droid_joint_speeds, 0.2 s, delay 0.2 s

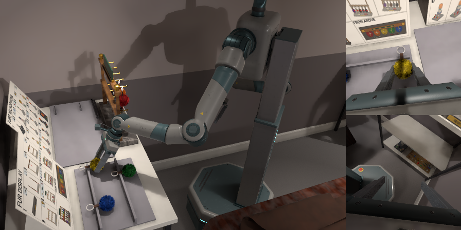R joints -32 10 -14 125 -150 69 -68, 260 -65 741, 24 54 -80, 96 -22 14, 128. L joints 1 50 2 85 28 -67 46, 530 718 818, 34 36 -87, 73 -68 0, 55. Torso joints 830. Base. Camera -236 1556 1828, 35 -76 -54, -90 -44 5

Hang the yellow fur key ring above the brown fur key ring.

[0.00, 0.00, 0.00, 0.00, 0.00, 0.00, 0.00, 0.00, -0.11, 0.10, 0.13, 0.39, 0.05, -0.28, 0.14, 0.65, 0.000, 0.000, 0.000, 0.00]
